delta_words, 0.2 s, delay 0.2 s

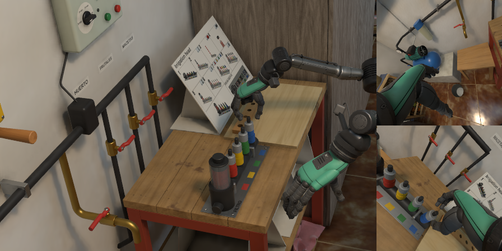R 78 1067 1688, -3 100 0, -99 -3 15, 38, tips 15 20 124, 25 74 125, 7 74 125, -10 42 57, -22 41 52. L 178 895 1039, 0 100 0, 99 0 15, 96, tips 15 12 123, 21 -106 124, 4 -106 125, -13 -107 122, -28 -104 102. Base. Camera 1970, -6 54 84, 99 11 0

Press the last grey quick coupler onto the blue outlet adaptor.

R right 47 up 62 near 19 cw 2 open 12t500493500i499506500m499507500r500499508l501497506 L right 0 B500500500
